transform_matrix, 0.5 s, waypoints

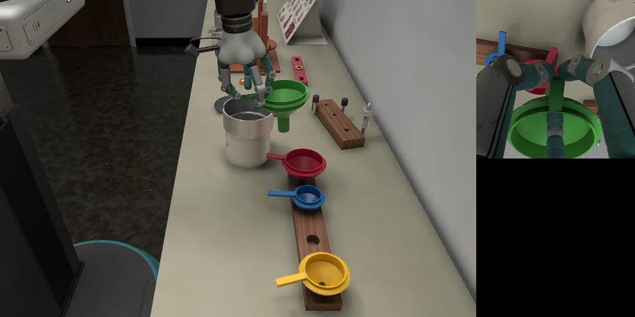R 538 27 1003, 10 -1 -99, 69 72 6, 57, tips 0 -15 146, 16 -5 147, 32 45 146, -23 31 148, -53 -17 146. Base. Camera 526 -740 1413, 0 80 -61, 100 0 0
matrix: -0.717 0.690 0.100 0.538 0.693 0.721 -0.006 0.027 -0.076 0.065 -0.995 1.003; gripper: 0.057; thumb: 0.000 -0.015 0.146; index: 0.016 -0.005 0.147; middle: 0.032 0.045 0.146; ring: -0.023 0.031 0.148; little: -0.053 -0.017 0.146
base: 0.000 0.000 0.000

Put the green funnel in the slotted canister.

matrix: -0.586 0.811 -0.002 0.464 0.811 0.586 0.003 0.152 0.003 0.000 -1.000 1.021; gripper: 0.042; thumb: 0.000 -0.008 0.143; index: 0.004 -0.002 0.140; ring: -0.012 0.016 0.142; little: -0.053 -0.017 0.147
